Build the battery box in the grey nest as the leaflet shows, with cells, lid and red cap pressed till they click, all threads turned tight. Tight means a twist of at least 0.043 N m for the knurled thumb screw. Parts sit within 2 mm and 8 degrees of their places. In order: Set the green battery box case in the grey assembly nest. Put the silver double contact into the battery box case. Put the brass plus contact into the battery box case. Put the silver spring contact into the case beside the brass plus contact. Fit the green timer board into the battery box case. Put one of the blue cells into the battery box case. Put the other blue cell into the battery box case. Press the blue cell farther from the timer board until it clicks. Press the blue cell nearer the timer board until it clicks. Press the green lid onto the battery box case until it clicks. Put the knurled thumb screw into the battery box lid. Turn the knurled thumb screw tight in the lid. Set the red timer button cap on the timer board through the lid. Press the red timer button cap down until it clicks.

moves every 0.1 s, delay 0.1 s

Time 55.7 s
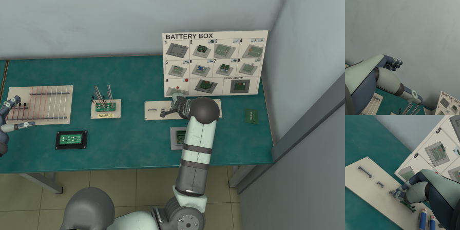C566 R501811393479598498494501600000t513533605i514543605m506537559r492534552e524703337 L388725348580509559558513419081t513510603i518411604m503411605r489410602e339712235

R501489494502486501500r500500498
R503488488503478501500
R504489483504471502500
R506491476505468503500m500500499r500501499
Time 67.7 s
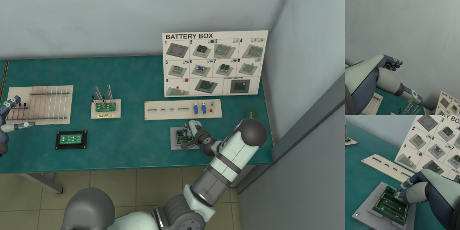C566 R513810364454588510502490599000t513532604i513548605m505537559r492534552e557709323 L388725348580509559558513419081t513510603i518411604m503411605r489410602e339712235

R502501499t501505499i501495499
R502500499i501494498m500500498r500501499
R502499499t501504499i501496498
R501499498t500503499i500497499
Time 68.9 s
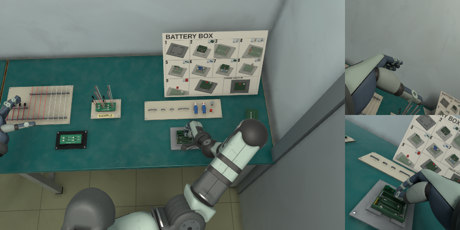C566 R514810364459590512505489599000t513533604i514548606m505537557r492535551e556708323 L388725348580509559558513419081t513510603i518411604m503411605r489410602e339712235

R498500501500504490500t500503499i500497499
R497500500500504486500t500502499i500497499m500500501r500500501
R496499500500503486500t500502499i500498499m500500502
R496499500500501488500t500501499r500500502
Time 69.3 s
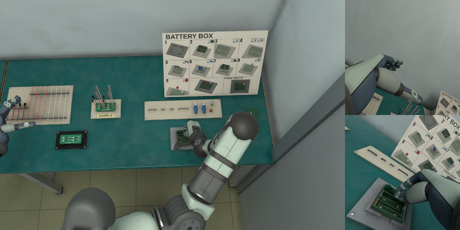C566 R513811364477596514508488599000t513532604i513548605m505537558r492535552e546703327 L388725348580509559558513419081t513510603i518411604m503411605r489410602e339712235

R498499499500498492500i500499500m500500502
R500499498500496497500t500501500
R502500497500495499500t501504499i501496499
R502500498500495500500m500500499
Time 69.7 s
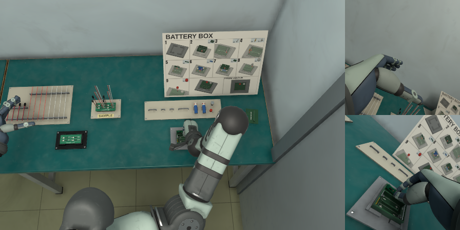C566 R513811364482598513502488599000t513532604i513548606m505537560r492535553e543702329 L388725348580509559558513419081t513510603i518411604m503411605r489410602e339712235

R501500498500495500500r500500499
R500499498500496500500t500503499i500498499
R500499499501499500500t500502499
R500499500501502501500t500502500m500500501r500500501
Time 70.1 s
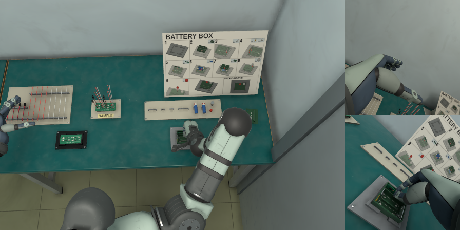C566 R513811364481597512498487599000t513532604i513548605m505537559r492535552e544702328 L388725348580509559558513419081t513510603i518411604m503411605r489410602e339712235

R500500500500504501500
R500500500500505501500t500505499i501495499
R500499499500503500500m500500499r500500499
R500499499t500504499i500497499
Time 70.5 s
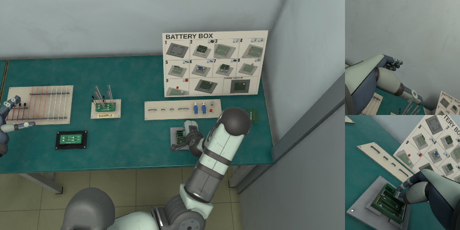C566 R513811364481597513503487599000t513532605i514547606m505537559r492535553e543702329 L388725348580509559558513419081t513510603i518411604m503411605r489410602e339712235

Rt500503499
Rt500502499i500498499
Ri500499500r500500501
Rt500501500r500500501
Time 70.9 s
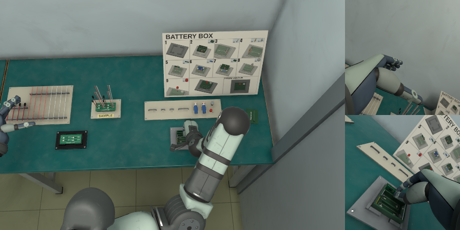C566 R513811364481597513503487599000t513532604i513548605m506537558r492535552e543702329 L388725348580509559558513419081t513510603i518411604m503411605r489410602e339712235

Rt500500501i500499500r500500501
Rt500499500i500500499r500500499
Rt500499500i500501500r500500499
Ri500502500
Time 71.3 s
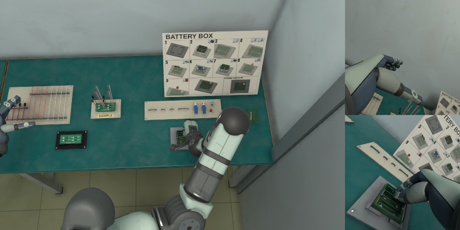C566 R513811364481597513503487599000t512531605i513549605m506537558r492535552e543702329 L388725348580509559558513419081t513510603i518411604m503411605r489410602e339712235

Rt500497500i499504500
Rt500493500i499506500m500500501r500500501
Rt500494500i499505500m500500502r500499502
Rm500499503r500499503
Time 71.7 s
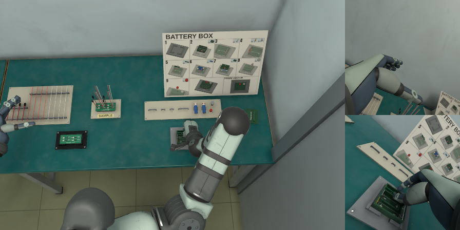C566 R513811364481597513503487599007t512525605i513554605m506537560r492534553e543702329 L388725348580509559558513419081t513510603i518411604m503411605r489410602e339712235

Ri500501500
Rm500500502r500500502
R500499499
R500494499
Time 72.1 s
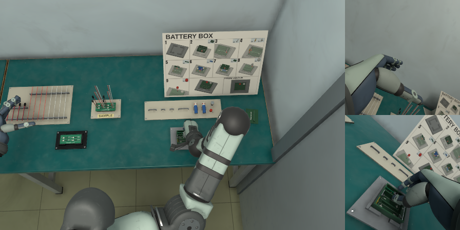C566 R513811364481597513503487599008t512525605i513554605m506536562r492534555e543702329 L388725348580509559558513419081t513510603i518411604m503411605r489410602e339712235

R501490499
R501492499
hold
hold
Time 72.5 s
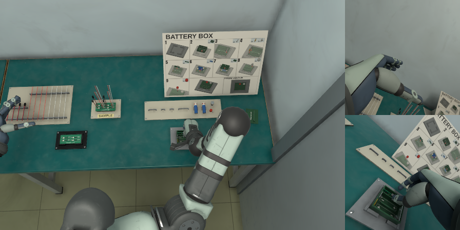C566 R513808364481597513503487599008t512525605i513554605m506537562r492534555e543699327 L388725348580509559558513419081t513510603i518411604m503411605r489410602e339712235

hold
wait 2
R500497499500503500500
R501494501499507500500t500499500i500501500
R504493506498515500500t500496500i500504500e480487502
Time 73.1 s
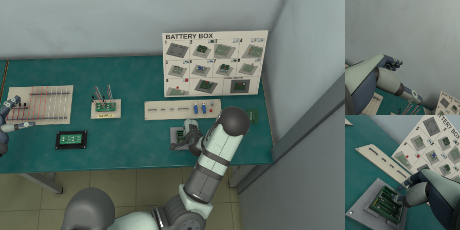C566 R513807364482597513508488599008t512525605i513554605m506537562r492534555e540697328 L389725348580509559558513419081t513510603i518411604m503411605r489410602e339712235

R507493510498522500500e466486506
R511493516498527501500e453488509
R515495523498530501500e452495511
R519496529498533500500e460503510
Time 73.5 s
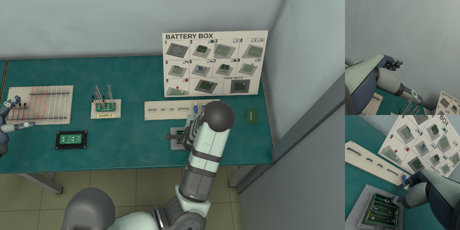C566 R517805370485598515538492592014t512521605i513558605m506537562r492534555e524692331 L388725348580509559558513419081t513510603i518411604m503411605r489410602e339712235

R524498536498537501500
R528501541498540502500
R528504540498542502500
R525508536498541502500
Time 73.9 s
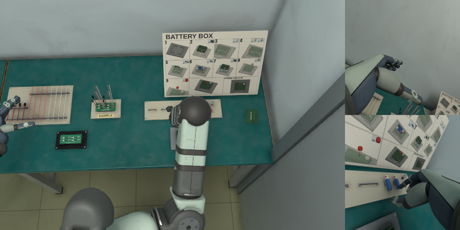C566 R527805386493598517581496558014t512521605i513558605m506537562r492534555e514699336 L388725348580509559558513419081t513510603i518411604m503411605r489410602e339712235

R518512526499537502500
R512514517500531502500
R506511508500520502500
R503507502500510501500
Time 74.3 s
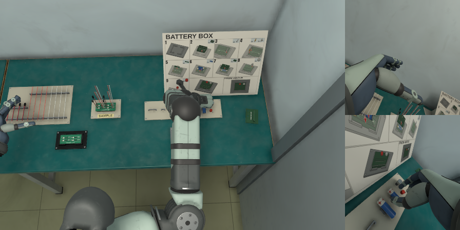C566 R534812397499598517600500508014t512521605i513558605m506537562r492534555e510713342 L388725348580509559558513419081t513510603i518411604m503411605r489410602e339712235

R501503500
hold
R501500499500500500500
hold
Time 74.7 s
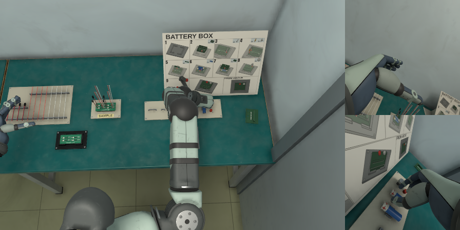C566 R534813397499598517600500505014t512521605i513558605m506537562r492534555e510715342 L388725348580509559558513419081t513510603i518411604m503411605r489410602e339712235

hold
R501501500
R501503500
R501506499500500501500
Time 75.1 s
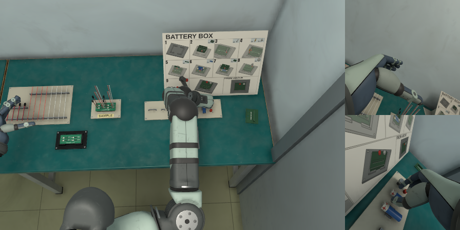C566 R535813397499598517600500505014t512521605i513558605m506537562r492534555e510716342 L388725348580509559558513419081t513510603i518411604m503411605r489410602e339712235

R501508499
R501507499
R501504499t501504500i500498500
Rt500507500i500495500
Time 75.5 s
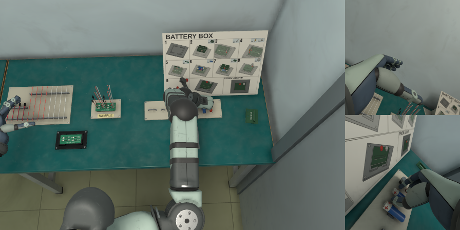C566 R535816397498599517600501505014t512521605i513558605m506537562r492534555e510718343 L388725348580509559558513419081t513510603i518411604m503411605r489410602e339712235

Rt500507500i500494500
R500499499499500500500t500506500i500494500
Rt500506500i500494500
R501500499500500500500t500506500i501494500
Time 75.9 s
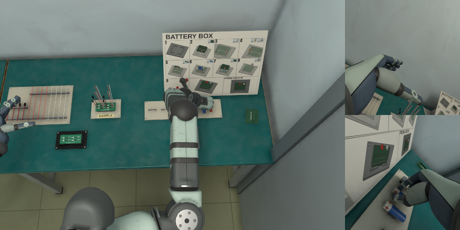C566 R535816397498599516600501505004t513528605i513552606m506537562r492534555e510718343 L388725348580509559558513419081t513510603i518411604m503411605r489410602e339712235

R501500499t501504498i501496498
Rt501508497i502492497m500500498r500500498
R500499499t501510496i501491496m500500497
R500495499r500500497
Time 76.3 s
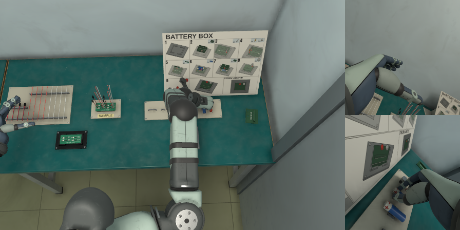C566 R535817397498599517600501505002t513529605i514551605m506537561r492534554e510718343 L388725348580509559558513419081t513510603i518411604m503411605r489410602e339712235

R499490497501498500500i501491497m500500497
R497482492502493500500m500500497r500500498
R495477487502488501500r500500498
R492479481504481501500
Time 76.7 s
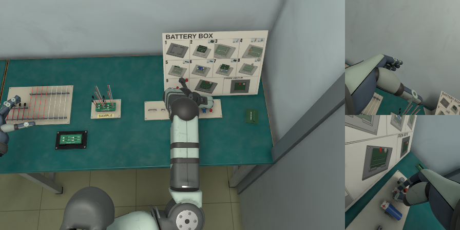C566 R533810395496598518599501515002t513529605i513551605m506537557r492534552e512709340 L388725348580509559558513419081t513510603i518411604m503411605r489410602e339712235

R488484475505475501500m500500497r500500498
R485489471506473502500
R484492469505472503500r500500498
R483495467505472504500m500500498r500501498
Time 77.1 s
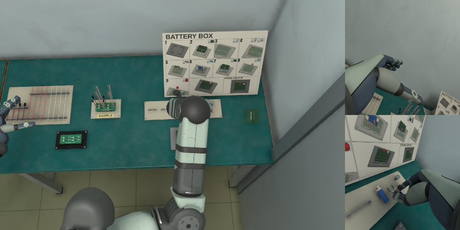C566 R528804385487596523588500547002t513529605i513551605m506537555r492534550e520696333 L388725347580509559558513419081t513510603i518411604m503411605r489410602e339712235

R482497465505472504500
R482499464504471505500
R483500465504471505500
R484501469503472506500m500501499r500501499e555508479
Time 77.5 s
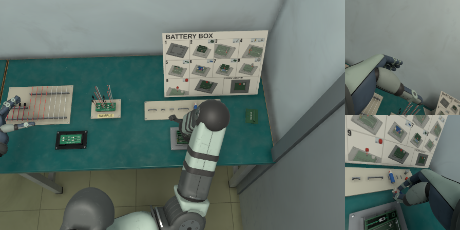C566 R518803368469593520556501583002t513529605i513551605m506537553r492535548e537692326 L388725348580509559558513419081t513510603i518411604m503411605r489410602e339712235

R486502473503472506500e549514481
R488502478503472506500e545518481
R490502482502472506500e538519482
R492503487502474506500
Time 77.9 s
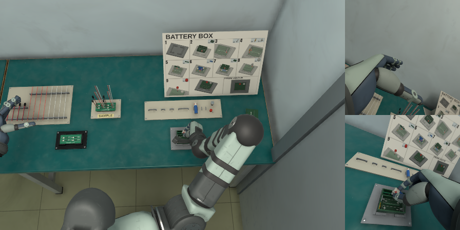C566 R512804358455589508518501598002t513529605i513551605m506538552r492536547e556699317 L388725348580509559558513419081t513510603i518411604m503411605r489410602e339712235

R496505491501478505500
R498506495500485503500
R499505498500493501500
R500503499500498501500
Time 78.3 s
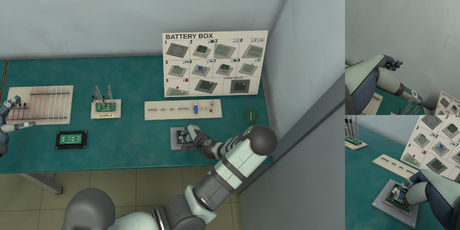C566 R511806356450587498496500600002t513529605i513551605m506538552r492536547e560703316 L388725348580509559558513419081t513510603i518411604m503411605r489410602e339712235

hold
hold
hold
R500504499500501498500
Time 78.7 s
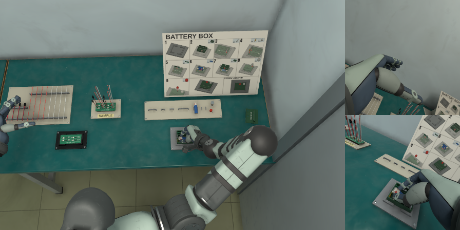C566 R511806356450586498495500600002t513529605i513551605m506538552r492536547e561704316 L388725348580509559558513419081t513510603i518411604m503411605r489410602e339712235

R501508499500502496500
R501509499
R502508499500501499500
R502505499
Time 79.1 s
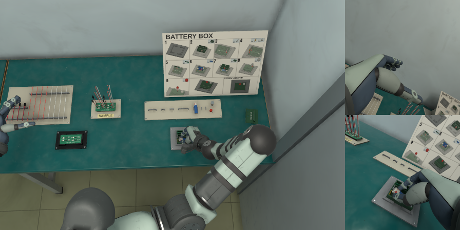C566 R511810356453588498497500600002t513529605i513551605m506538552r492536547e561707317 L388725348580509559558513419081t513510603i518411604m503411605r489410602e339712235

R502502499
hold
R501499499
hold
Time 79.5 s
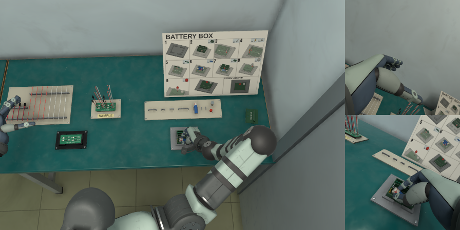C566 R512811356453588499498500600002t513529605i513551605m506538552r492536547e561707317 L388725348580509559558513419081t513510603i518411604m503411605r489410602e339712235

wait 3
Rt500505499i501495499
Rt501500500i500499500
Rt500499500i500501500
hold
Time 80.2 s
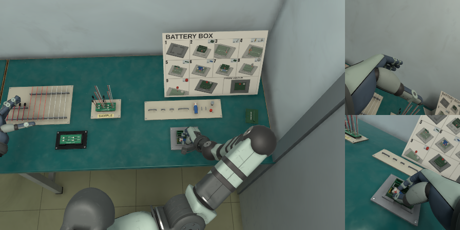C566 R512811356453588499498500600004t513528605i513551606m506538552r492536547e561707317 L388725348580509559558513419081t513510603i518411604m503411605r489410602e339712235

Rt500499500i500501500
Rt500496500i500503500m500499502r500499502
Rm500499504r500499504
Rm500499507r500498505
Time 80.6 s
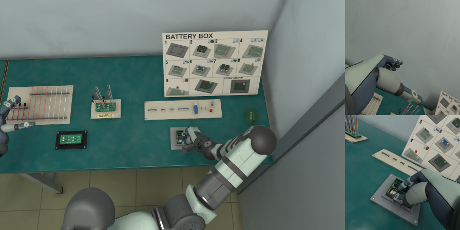C566 R512811356453588499498500600007t513525605i513554605m506537554r492535549e561707317 L388725348580509559558513419081t513510603i518411604m503411605r489410602e339712235

Rm500499506r500499505
Rm499500506r500499504
R500497499m499499503r500500503
R500491499t499500500m500500502
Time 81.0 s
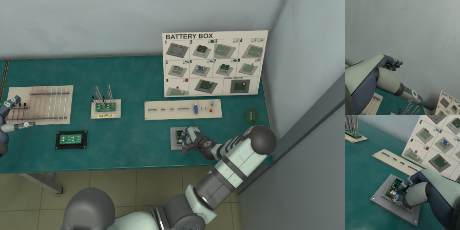C566 R512810356453588499498500600008t513524605i513555605m505536561r492533554e561707317 L388725348580509559558513419081t513510603i518411604m503411605r489410602e339712235

R500489499500499499500i499500500
R500491500500497498500m500501501r500500501
R501492503501490496500t500497500i499503500
R503491509501481493500t500496500i500503500
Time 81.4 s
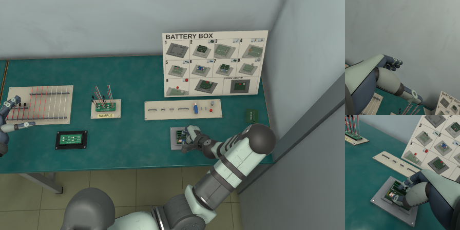C566 R512807356455589497494500600009t512524605i513555605m505536562r492534555e558702317 L388725348580509559558513419081t513510603i518411604m503411605r489410602e339712235

R505492518503473489500
R507493527505467487500
R510495535507464486500
R513497541508463487500
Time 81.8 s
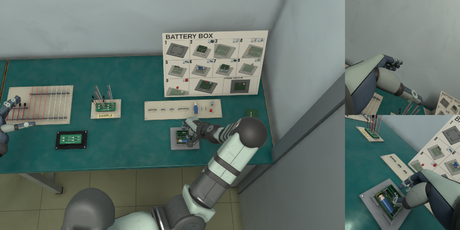C566 R515804365474596487453499588014t512520605i513558605m505537563r492534556e549698323 L388725348580509559558513419081t513510603i518411604m503411605r489410602e339712235

R514499543510463489500
R515502543512463490500
R515505540513463491500
R513507535514463493500
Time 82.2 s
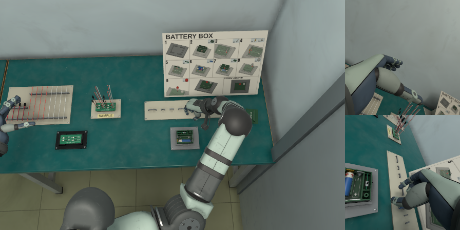C566 R522806386499600497410500543014t512520605i513558605m505537563r492534556e543709332 L388725348580509559558513419081t513510603i518411604m503411605r489410602e339712235

R510510526514465496500
R508513517513470498500
R506512509510478499500
R503508504506488499500
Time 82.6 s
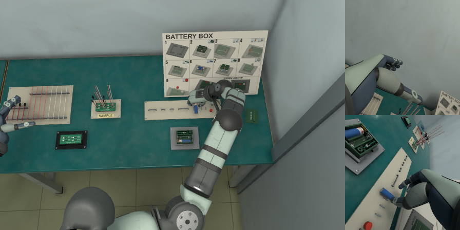C566 R526811396500599515400500499014t512520605i513558605m505537563r492534556e543725336 L389725348580509559558513419081t513510603i518411604m503411605r489410602e339712235

R501504501
R499501499501499500500
hold
hold
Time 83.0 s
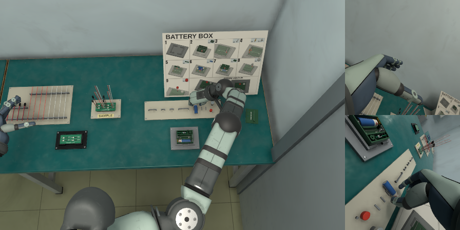C566 R526812396499598518400500495014t512520605i513558605m505537563r492534556e543728337 L388725348580509559558513419081t513510603i518411604m503411605r489410602e339712235

hold
R500500499
R500503499
R501505499
R501506499500500501500
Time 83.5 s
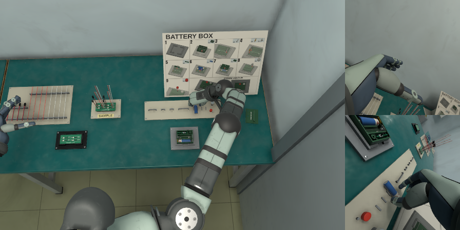C566 R526814397499598518400500495014t512520605i513558605m505537563r492534556e543729337 L388725348580509559558513419081t513510603i518411604m503411605r489410602e339712235

R500505498
R500503498t500504500i500498500
Rt500507500i500495500
Ri500495500
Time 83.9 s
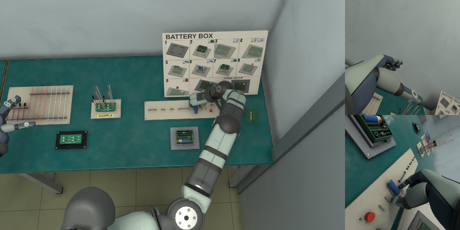C566 R526816396498598517400499495011t512523605i513556606m505537563r492534556e544731336 L389725348580509559558513419081t513510603i518411604m503411605r489410602e339712235

Rt500506500i500494500
Rt500506500i500494500
Rt500505500i500494500
Rt501503499i501497499
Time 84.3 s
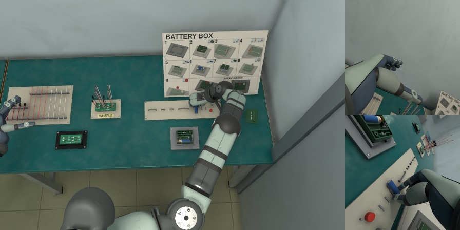C566 R526816396498598517400499495003t512528605i513551606m505537563r492534556e544731336 L388725348580509559558513419081t513510603i518411604m503411605r489410602e339712235

Rt501507497i501493497m500500498r500500499
Rt501509496i502491496m500500497r500500497
R499495498500501500500
R499490497500502500500t501509497i502491497m500500497
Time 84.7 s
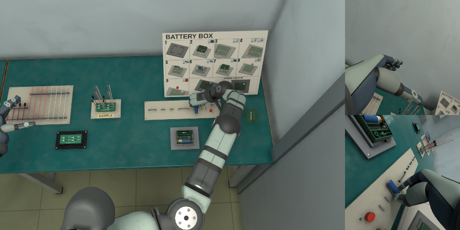C566 R526815396499599517400499496002t513529604i514550605m505537560r492534553e544730336 L388725348580509559558513419081t513510603i518411604m503411605r489410602e339712235

R497483494502506500500m500500497r500500498
R496478489503512500500r500500498
R494478483504520500500m500500497r500500498
R494483478505525499500
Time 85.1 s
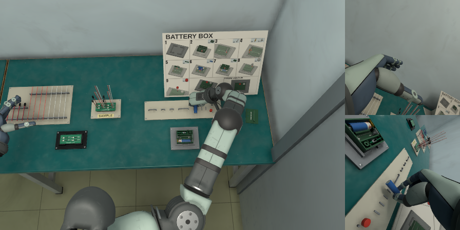C566 R525808392502598521401499514002t513529604i514550605m505537557r492534551e541713335 L389725348580509559558513419081t513510603i518411604m503411605r489410602e339712235

R493488474506528498500m500500498r500500498e491455485
R492493472505528498500m500500498r500500498
R491495470505528498500
R491496470504528497500m500500498r500501498
